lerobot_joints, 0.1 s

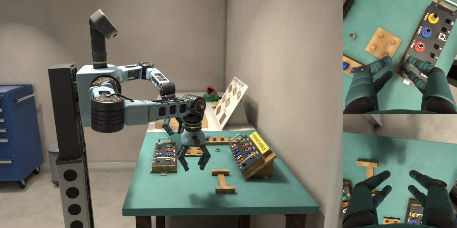R joints 104 93 -109 122 87 -86 -145, 364 -390 112, 0 0 -100, -99 11 0, 38, tips 18 -27 131, 19 27 131, -19 26 131, -19 -26 131. L joints 93 44 -105 124 -97 54 -85, 387 27 100, 9 -41 -91, -97 -24 1, 33, tips 19 25 131, 19 -24 131, -19 -24 131, -19 24 131. Torso joints 723. Base. Camera 115 -1324 561, 18 95 -26, 98 -19 -3
{"right_j1.pos": 104.0, "right_j2.pos": 93.4, "right_j3.pos": -108.8, "right_j4.pos": 122.1, "right_j5.pos": 86.6, "right_j6.pos": -86.2, "right_j7.pos": -144.7, "right_grip.pos": 34, "right_thumb_x.pos": 18.3, "right_thumb_y.pos": -26.9, "right_thumb_z.pos": 130.7, "right_index_x.pos": 18.6, "right_index_y.pos": 27.1, "right_index_z.pos": 131.1, "right_middle_x.pos": -18.6, "right_middle_y.pos": 26.3, "right_middle_z.pos": 130.8, "right_ring_x.pos": -18.6, "right_ring_y.pos": -26.5, "right_ring_z.pos": 130.7, "left_j1.pos": 93.3, "left_j2.pos": 43.8, "left_j3.pos": -105.1, "left_j4.pos": 124.0, "left_j5.pos": -97.1, "left_j6.pos": 53.5, "left_j7.pos": -84.7, "left_grip.pos": 29, "left_thumb_x.pos": 18.6, "left_thumb_y.pos": 24.7, "left_thumb_z.pos": 131.0, "left_index_x.pos": 18.6, "left_index_y.pos": -24.4, "left_index_z.pos": 131.0, "left_middle_x.pos": -18.6, "left_middle_y.pos": -24.2, "left_middle_z.pos": 131.0, "left_ring_x.pos": -18.6, "left_ring_y.pos": 24.1, "left_ring_z.pos": 130.7, "t1.pos": 722.5, "forward.pos": 0.0, "left.pos": 0.0, "turn_left.pos": 0.0}

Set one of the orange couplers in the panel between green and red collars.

{"right_j1.pos": 104.1, "right_j2.pos": 93.4, "right_j3.pos": -108.7, "right_j4.pos": 122.2, "right_j5.pos": 86.7, "right_j6.pos": -86.4, "right_j7.pos": -144.8, "right_grip.pos": 34, "right_thumb_x.pos": 18.3, "right_thumb_y.pos": -26.9, "right_thumb_z.pos": 130.7, "right_index_x.pos": 18.6, "right_index_y.pos": 27.6, "right_index_z.pos": 131.1, "right_middle_x.pos": -18.6, "right_middle_y.pos": 26.6, "right_middle_z.pos": 130.8, "right_ring_x.pos": -18.6, "right_ring_y.pos": -26.3, "right_ring_z.pos": 130.8, "left_j1.pos": 93.6, "left_j2.pos": 38.4, "left_j3.pos": -104.4, "left_j4.pos": 110.4, "left_j5.pos": -100.6, "left_j6.pos": 54.0, "left_j7.pos": -69.2, "left_grip.pos": 29, "left_thumb_x.pos": 18.6, "left_thumb_y.pos": 24.7, "left_thumb_z.pos": 131.0, "left_index_x.pos": 18.6, "left_index_y.pos": -24.5, "left_index_z.pos": 131.0, "left_middle_x.pos": -18.6, "left_middle_y.pos": -23.8, "left_middle_z.pos": 131.7, "left_ring_x.pos": -18.6, "left_ring_y.pos": 24.4, "left_ring_z.pos": 130.8, "t1.pos": 721.2, "forward.pos": 0.0, "left.pos": 0.0, "turn_left.pos": 0.0}
